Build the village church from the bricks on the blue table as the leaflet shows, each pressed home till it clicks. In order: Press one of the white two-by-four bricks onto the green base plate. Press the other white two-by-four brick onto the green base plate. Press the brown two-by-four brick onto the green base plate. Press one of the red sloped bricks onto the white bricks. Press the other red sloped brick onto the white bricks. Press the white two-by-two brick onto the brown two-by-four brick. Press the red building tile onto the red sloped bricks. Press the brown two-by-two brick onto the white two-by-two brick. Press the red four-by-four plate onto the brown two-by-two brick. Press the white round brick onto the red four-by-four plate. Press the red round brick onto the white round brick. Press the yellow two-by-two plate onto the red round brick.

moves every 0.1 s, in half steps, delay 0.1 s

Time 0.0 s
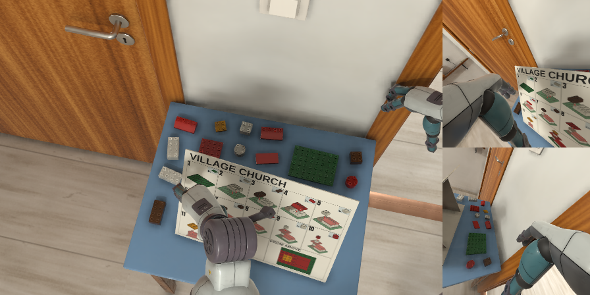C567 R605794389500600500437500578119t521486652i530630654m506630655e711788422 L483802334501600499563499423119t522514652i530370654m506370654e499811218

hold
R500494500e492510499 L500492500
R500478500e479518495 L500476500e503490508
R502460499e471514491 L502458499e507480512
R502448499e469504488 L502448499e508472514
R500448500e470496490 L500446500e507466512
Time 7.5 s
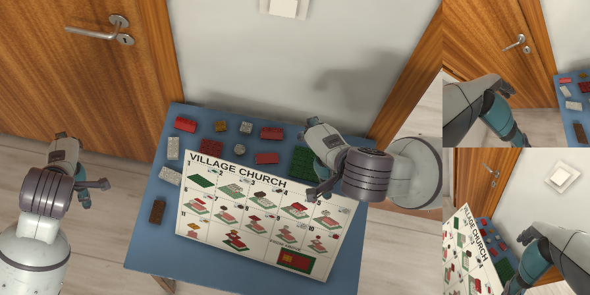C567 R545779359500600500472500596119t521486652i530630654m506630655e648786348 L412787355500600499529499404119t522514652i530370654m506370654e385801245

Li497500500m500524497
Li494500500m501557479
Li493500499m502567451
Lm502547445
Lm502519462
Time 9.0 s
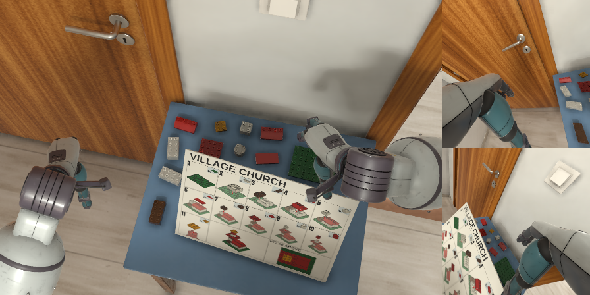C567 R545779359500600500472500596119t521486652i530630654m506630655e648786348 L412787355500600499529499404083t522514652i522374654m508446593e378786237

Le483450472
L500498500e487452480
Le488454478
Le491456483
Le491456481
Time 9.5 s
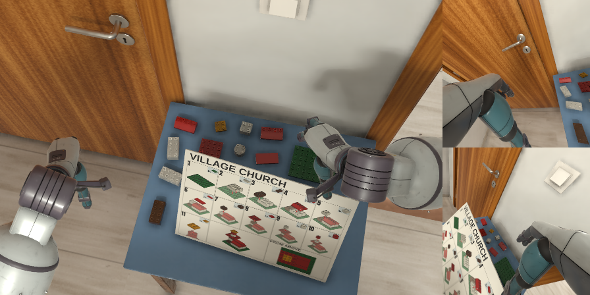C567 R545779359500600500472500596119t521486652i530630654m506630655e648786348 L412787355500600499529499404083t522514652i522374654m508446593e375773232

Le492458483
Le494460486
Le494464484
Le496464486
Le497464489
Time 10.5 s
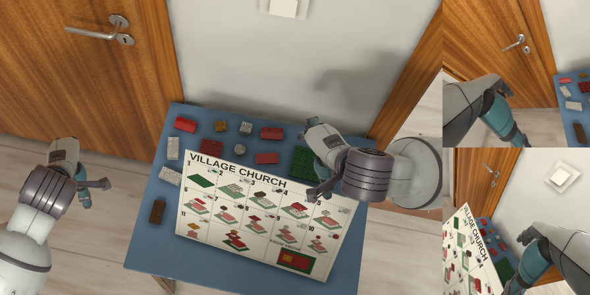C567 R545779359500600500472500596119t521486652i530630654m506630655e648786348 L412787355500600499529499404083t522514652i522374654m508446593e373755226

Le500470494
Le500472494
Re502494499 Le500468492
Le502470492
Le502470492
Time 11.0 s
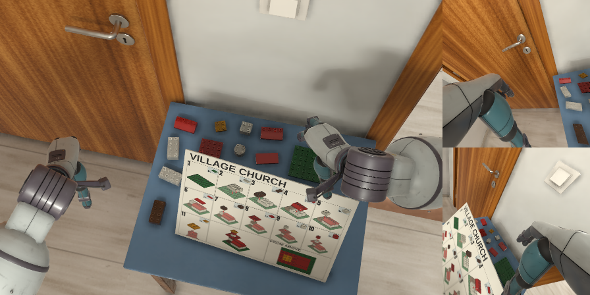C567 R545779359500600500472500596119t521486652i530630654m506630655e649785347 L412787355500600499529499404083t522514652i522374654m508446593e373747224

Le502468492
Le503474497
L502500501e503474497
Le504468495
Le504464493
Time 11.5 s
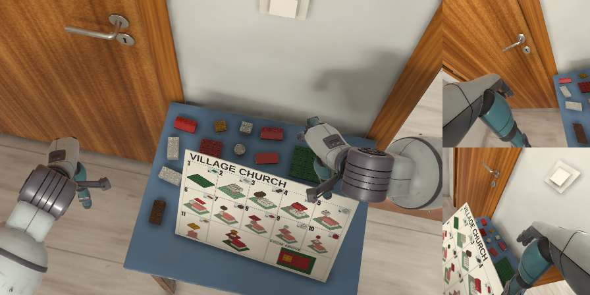C567 R545779359500600500472500596119t521486652i530630654m506630655e648786348 L412787355500600499529499404083t522514652i522374654m508446593e374739223

Le505470497
Le505472497
Le506468495
Le507462496
Le509460498
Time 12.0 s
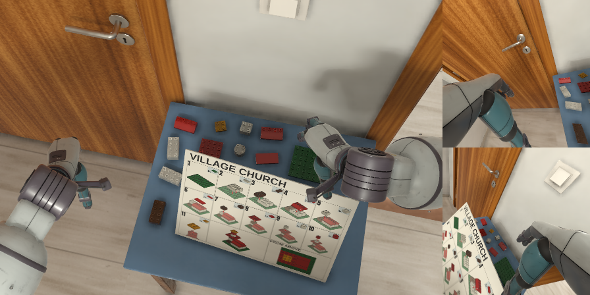C567 R545779359500600500472500596119t521486652i530630654m506630655e648786348 L412787355500600499529499404083t522514652i522374654m508446593e375731222

Le509460497
Le509464497
hold
hold
hold
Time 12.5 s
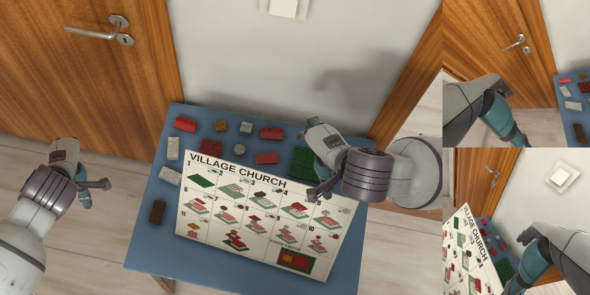C567 R545779359500600500472500596119t521486652i530630654m506630655e648786348 L412787355500600499529499404083t522514652i522374654m508446593e377724222

L512520516501504496500t500499500i500501500e497512516
L528540533502506494500t500496501i500505500e496528536
L537558544502508492500t500493501i500507500e497534551
L540562549502508492500t500491501i499507499
L544566555503510490500t500489500i500506498
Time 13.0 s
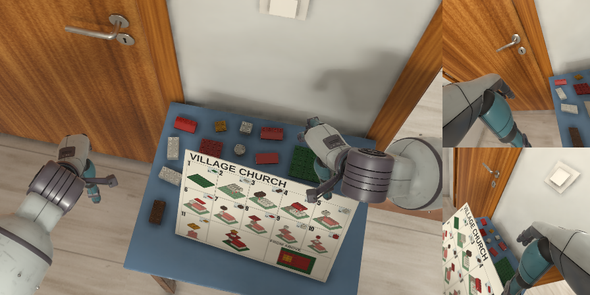C567 R545779359500600500472500596119t521486652i530630654m506630655e648786348 L418795361504600500524499403073t522508653i522383656m508446593e377729231

L553576561503512488500t500489500i500507499
L557584567504512487500t500489500i500503500e516514582
L558588571504512487500t500494500i500504500e519516585
L558588571506512487500t500498500e523520586
L561588570506512487500t500492500i500511500m500500498
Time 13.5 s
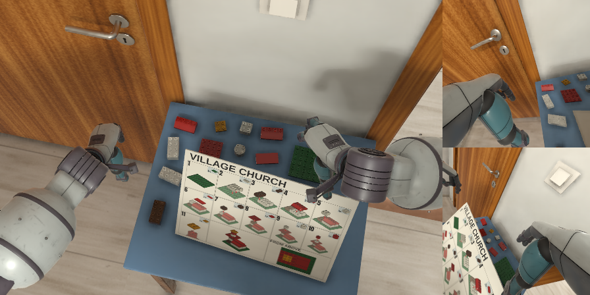C567 R545779359500600500472500596119t521486652i530630654m506630655e648786348 L432816378514599500514498401055t522494653i522391655m508446593e381733252

L559588569504512487500t500498500i500501500m500500499
L558588571504512487500e532542589
L554588566503512488500m500500501
L546580557503510490500
L533566543502506492500
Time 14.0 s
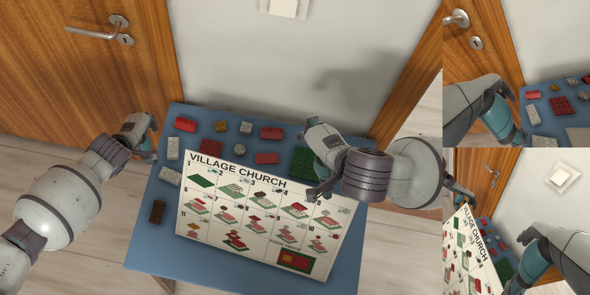C567 R545779359500600500472500596119t521486652i530630654m506630655e648785348 L447839395525597499503499400051t522491653i522393654m508446593e389744274

L519544527
L507528510502502499500e508514515
Le504504507
L500504500
hold
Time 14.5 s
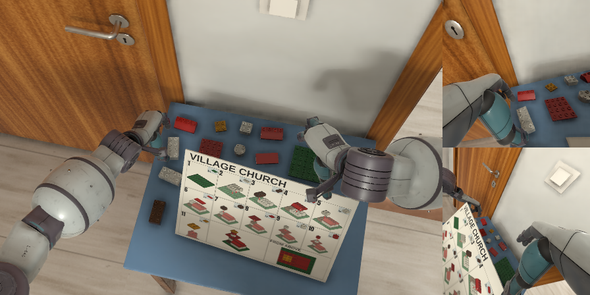C567 R545779359500600500472500596119t521486652i530630654m506630655e648786348 L451847400528596499500499400052t522491653i522393654m508446593e391748279

hold
hold
L504508495
L509516492
L512526493501502498500
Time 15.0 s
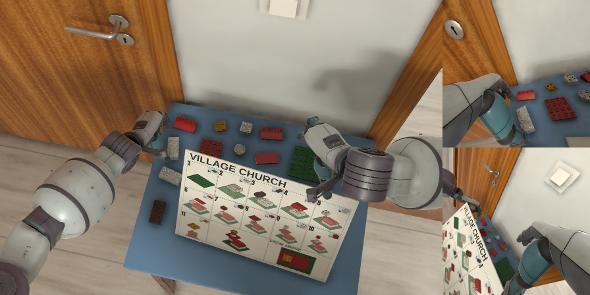C567 R545779359500600500472500596119t521486652i530630654m506630655e648786348 L452849399528596500500500400052t522491653i522393654m508446593e391749279

L511528497
L509524498
L506518500e506500508
L504512499e505496506
L504506499e503502505
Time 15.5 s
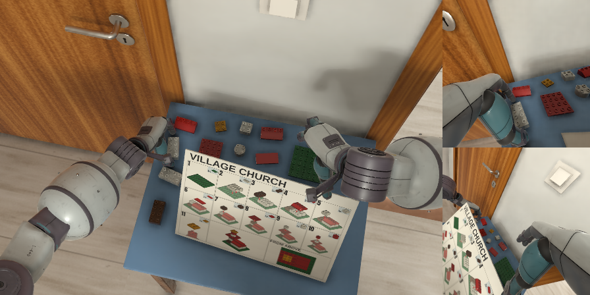C567 R545779359500600500472500596119t521486652i530630654m506630655e649785347 L454854399528596500499500400052t522491653i522393654m508446593e392751281

L502506499
hold
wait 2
Lt500497500i500502500
Lt500494500i500506500
Lt500491500i500509500
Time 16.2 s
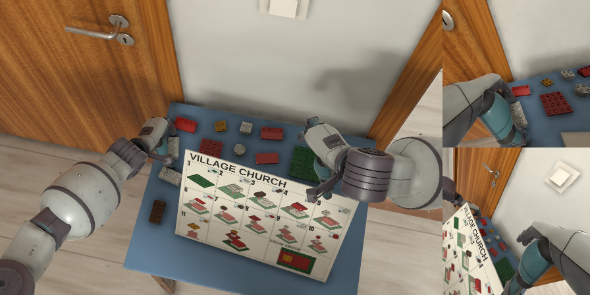C567 R545779359500600500472500596119t521486652i530630654m506630655e648786348 L454855399528596500500500400050t522490653i522394654m508446593e392751281

Lt500489500i500511500
Lt499489500i500511500
Lt500501500i500501500
Lt501489499i502512499m500500498
Lt502475495i504526495m500501496
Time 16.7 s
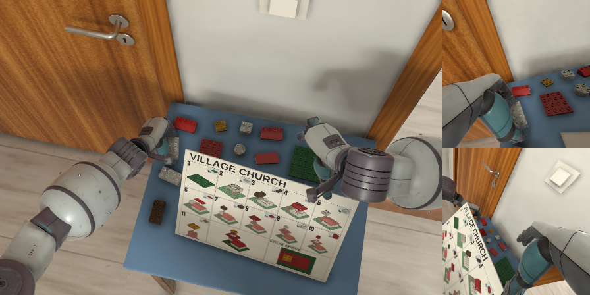C567 R545779359500600500472500596119t521486652i530630654m506630655e648786348 L454855399528596500500500400038t522483653i522403655m508445593e392751281

Lt503464492i505535491
Lm500500496
Lt503463491i505537490m500500496
L500494500m500500496
L500486500499502502500m500500496
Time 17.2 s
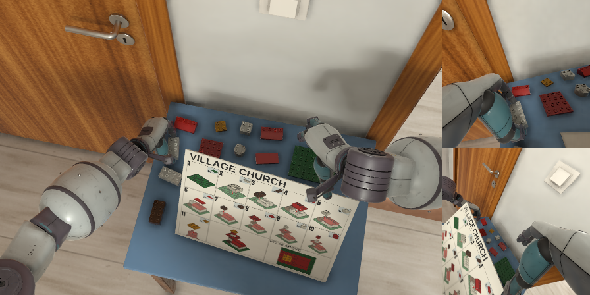C567 R545779359500600500472500596119t521486652i530630654m506630655e648786348 L454855399528596500500500400035t522481653i522404654m508446586e392751281

L500474500499512502500
L502466499500524500500m500500496
L502474499500534500500e491534489
L502490499500540500500m500500497e491570489
L503504497501542498500m500499498e495590490
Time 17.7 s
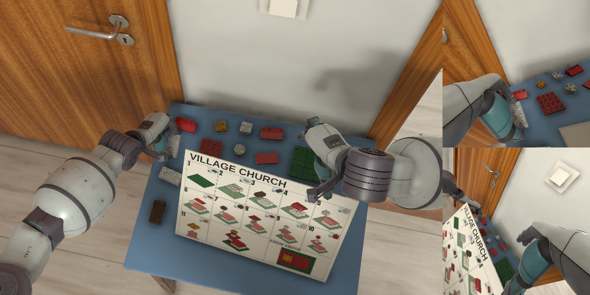C567 R545779359500600500472500596119t521486652i530630654m506630655e648786348 L455849398526596493477499403035t522481653i522404654m509446581e391756279

L502502499501546498500e503594497
L506504495500556500500e516602509
L507506496500566500500
L510508495500574500500
L511506497498578499500
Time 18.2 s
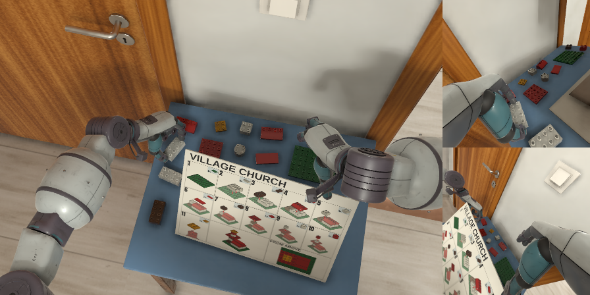C567 R545779359500600500472500596119t521486652i530630654m506630655e648786348 L456850397520596482431501427036t522481653i522404654m509445579e396777283

L512508495498574499500
L511508497498564499500
L507508496498546501500
L505506497499530504500
L501504498499516504500e519494520
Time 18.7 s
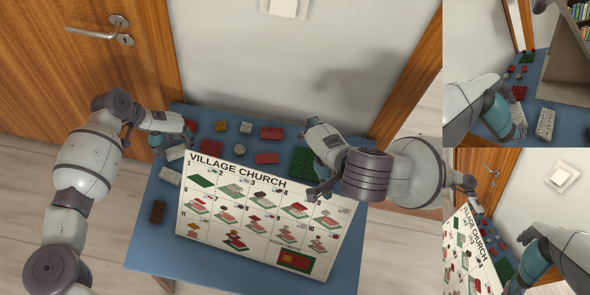C567 R545779359500600500472500596119t521486652i530630654m506630655e648786348 L458852395510596474405501469036t522481653i522404654m509445579e409782297

L502502501499510502500
hold
L500502500
hold
hold
hold
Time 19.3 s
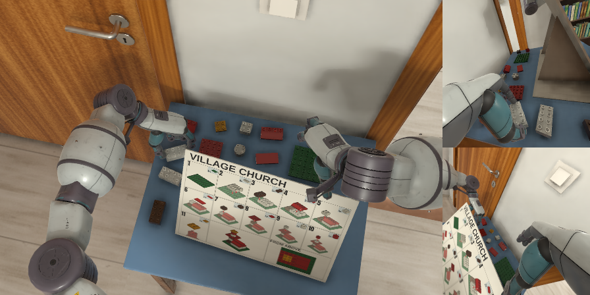C567 R545779359500600500472500596119t521486652i530630654m506630655e648786348 L458852395508596474404501473036t522481653i522404654m509445579e410782298

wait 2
Le499488504
Le498476506
Le498460508
Le499452510
Le502448515
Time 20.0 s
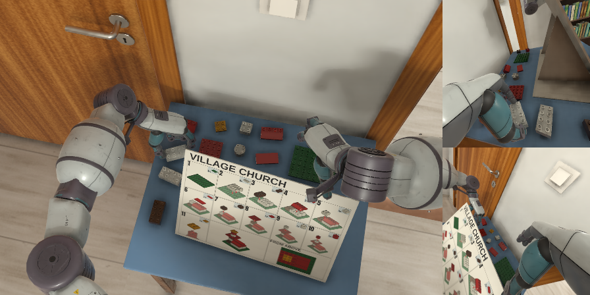C567 R545779359500600500472500596119t521486652i530630654m506630655e648786348 L458852395508596474404500473036t522481653i522404654m509445579e410774300

Le504452514
L502500501t505463491m500499499e507452512
Le509454513
Le512456516
Le513456514
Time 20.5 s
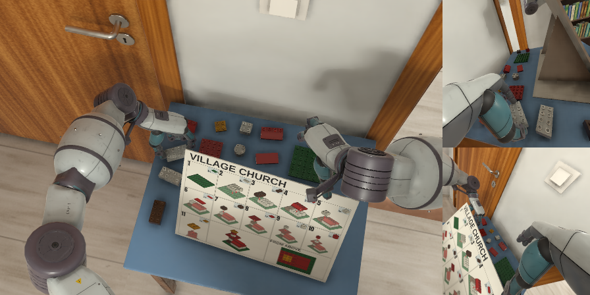C567 R545779359500600500472500596119t521486652i530630654m506630655e648786348 L458852395508596474404500473036t523481653i522404654m508444579e412762303

Le516456517
Le518460518
Le518462516
hold
hold
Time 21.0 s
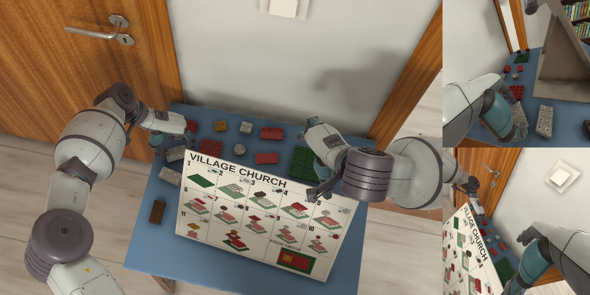C567 R545779359500600500472500596119t521486652i530630654m506630655e648786348 L458852395508596474404501473036t524481653i522404654m508444579e416753307

Lt502463491i505536491
hold
hold
hold
hold
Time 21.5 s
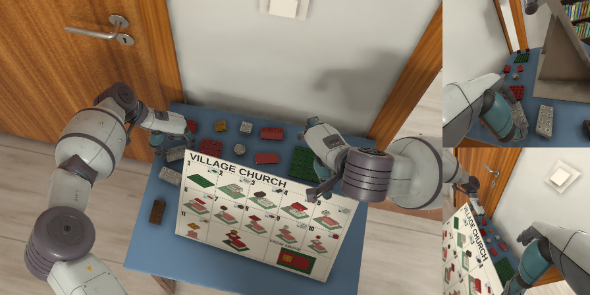C567 R545779359500600500472500596119t521486652i530630654m506630655e648786348 L458852395508596474404500473036t523481653i522404654m508444579e416753307

hold
L498508501498502499500
L496514501496504499500
L498518501
L499512502e500520500
L500510500e493522494
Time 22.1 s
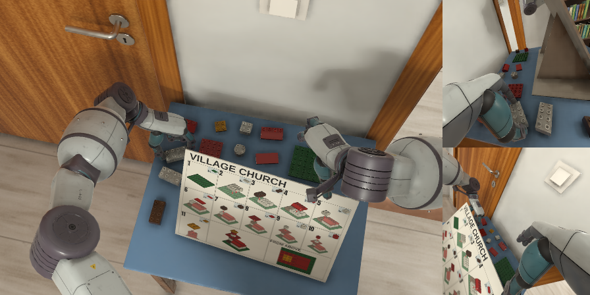C567 R545779359500600500472500596119t521486652i530630654m506630655e648786348 L458855395508596472403501475036t523481653i522404654m508444579e417757308

L500510500e493524494
Le497516497
hold
hold
hold
hold
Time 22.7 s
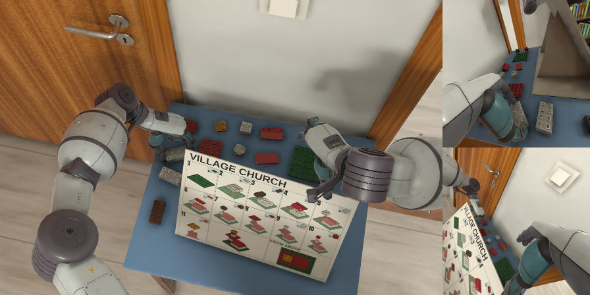C567 R545779359500600500472500596119t521486652i530630654m506630655e648786348 L458855395508596472403500474036t524481653i523404654m508444579e416759307

Rm500499500
Ri497500500m500482500
Ri494500500m500450485
Ri493500499m502433457
Ri495500499m503447443
Rm503475456 Lt501463491
hold
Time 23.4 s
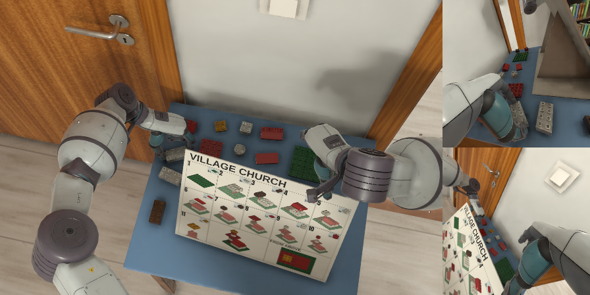C567 R545779359500600500472500596087t521486652i522629653m508557605e648786348 L458855395508596472403500474036t524481653i523404654m508444579e416759307

Rm500499493
hold
Rm500500499
Re509484498
Re526462495
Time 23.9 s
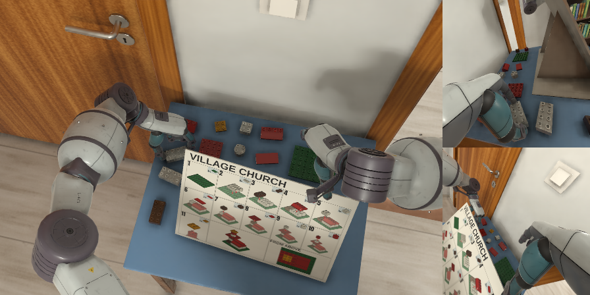C567 R545779359500600500472500596085t521486652i522629653m509555593e649785348 L458855395508596472403500474036t523481653i523404654m508444579e416759307

Re533446493
Re536442492
Re536442490
Re533444489
Re529444488
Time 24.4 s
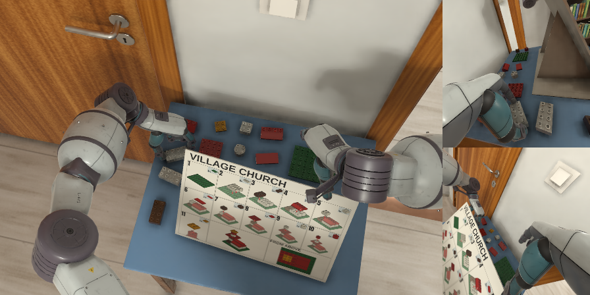C567 R545779359501600500472500596085t521486652i522629653m509555593e657770346 L458855395508596472403500474036t523481653i523404654m508444579e416759307

Re524448488
Re525444486
Re520450487
Re519450487
Re517450486
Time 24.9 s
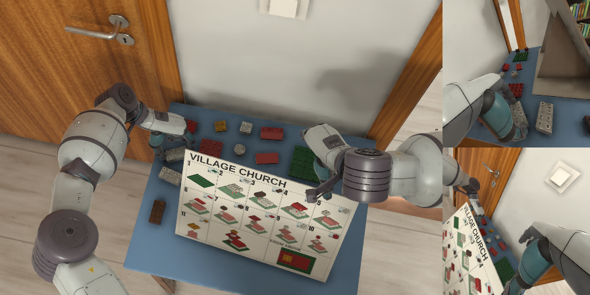C567 R545779359501600500472500596085t521486652i522629653m509555593e663757343 L458855395508596472403500474036t523481653i523404654m508444579e416759307

Re519448485
Re515452486
Re515452486
Re510452486 Le500502500
Re511452484
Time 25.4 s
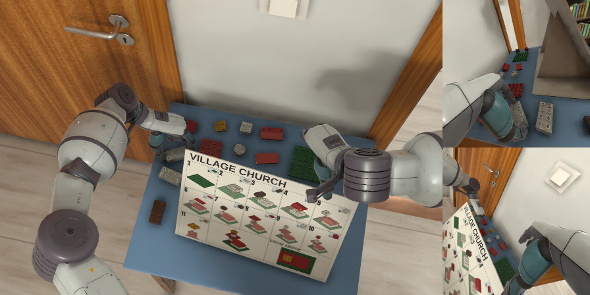C567 R545779359500600500472500596085t521486652i522629653m509555593e666744339 L458855395508596472403500474036t523481653i523404654m508444579e416759307

Re506454485 Lt500463491i505537490
R499500502e505452485
Re509454484
Re505458485
Re503456484
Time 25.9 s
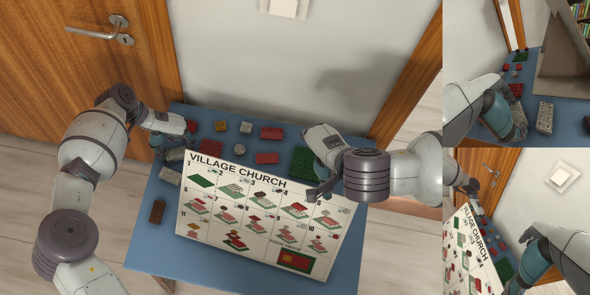C567 R545779359500600500472500596085t521486652i522629653m509555593e668732336 L458855395508596472403500474036t523481653i523404654m508444579e416759307

Re501454484
Re501452482
hold
hold
hold
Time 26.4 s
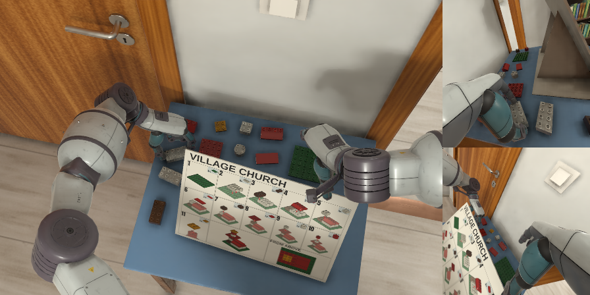C567 R545779359500600500472500596085t521486652i522629653m509555593e669724333 L458855395508596472403500474036t523481653i523404654m508444579e416759307

hold
hold
hold
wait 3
R478498510501490498500t500502501i499491502 L498504499t500474495i503526495
R454498522501478498500t500505501i499487502e470514531 L496500499t500492499i501508499e495506496
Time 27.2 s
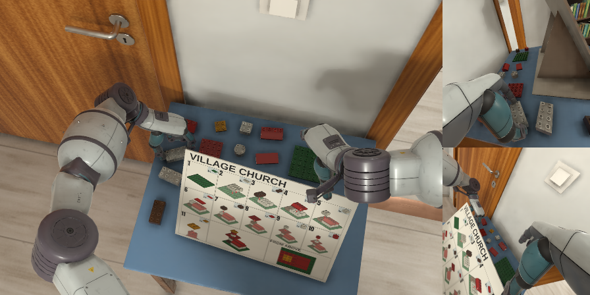C567 R544779359500600500469500595084t521486652i522627653m509555593e668723333 L458855395508596472403500474037t523481653i523404655m508444579e416759307

R421514533501462496500t500508501i500486501 L498500501498500499500t501500500i500499500e496510493
R402530542501452496500t500511501i500488500 L498500501t501500500e497514497
R391540545503446497500t500512501i500495500 L500496500t501500500e495508494
R389540544502444499500i500495500 L500486500t500501500i500499500e492502491
R389542543504444499500t500505498i500496500 L500462500t500503500i500498500e485500487
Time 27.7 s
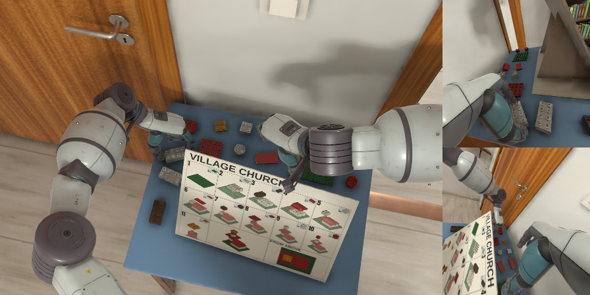C567 R519786369505600502433502575061t522502654i521610654m509555593e651727347 L457854395508595471403500474040t523484653i523401655m508444579e415761306

R391540545504444501500t500506499 L493442496502502501500t499507500i499493500m500501505e475500480
R391542545504444501500t500503499 L457444483508510502500t499508500i499491500m500500507e457506460
R389540544504444501500t500501500 L420458468514518502500t499505500i499494500m500500507
R389542544506444502500t500502500 L396472457516524503500t499501500i499499500m500500507
R389542544506446502500 L394476456518524503500m500501506e449484447
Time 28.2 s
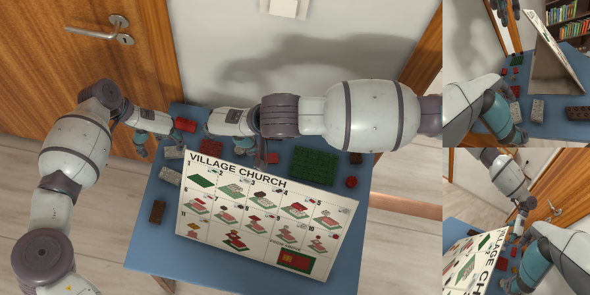C567 R491797381504600507406502533054t522506653i521607654m509555593e627735358 L443842390503598479401500485052t522491653i522393655m508445587e404761295

R391542545506446502500 L396478457518524501500m500501506e453486449
R393544546506446502500 L398478457516524501500e458488450
R395550544505446504500 L400484458516524501500e462492451
R403564540505450504500 L407490462515522500500e469492456
R423584534503462503500 L424498469513518500500
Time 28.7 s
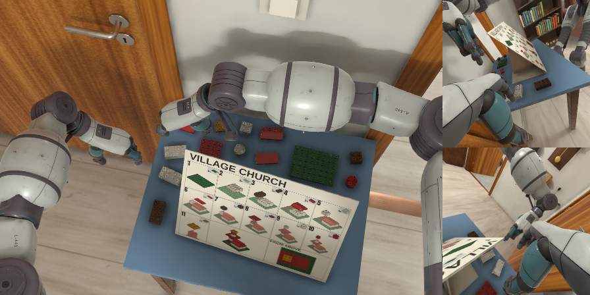C567 R464809392499599512401501486053t522508653i521607654m509555593e598751365 L417838380500600495400500506050t522490653i521394655m508446593e392758281

R447604524504474501500t500501500 L446502478508514500500
R473618513504486501500e459572498 L472504488504508501500
R491620503e482560497 L492500498
R500606500e497554495
R502590499e497548495
